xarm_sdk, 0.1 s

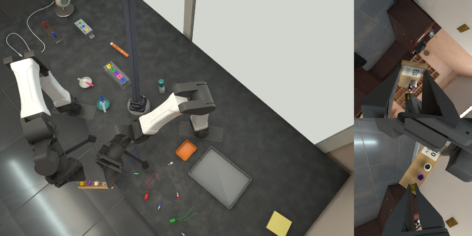R 367 -95 987, 54 27 -80, 17 89 42, 9. L 364 -5 939, 88 -36 -30, 42 34 84, 43. Camera 430 252 1896, -35 -6 -93, -18 98 0
right.set_servo_cartesian([366.7, -95.1, 987.2, 152.3, 25.9, 156.4])
right.set_gripper_position(100)
left.set_servo_cartesian([364.0, -5.4, 938.6, 109.6, 26.9, 77.0])
left.set_gripper_position(484)

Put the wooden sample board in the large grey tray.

right.set_servo_cartesian([366.6, -95.8, 987.0, 134.9, 14.6, 139.8])
right.set_gripper_position(71)
left.set_servo_cartesian([364.0, -5.5, 938.8, 109.6, 26.8, 77.0])
left.set_gripper_position(431)
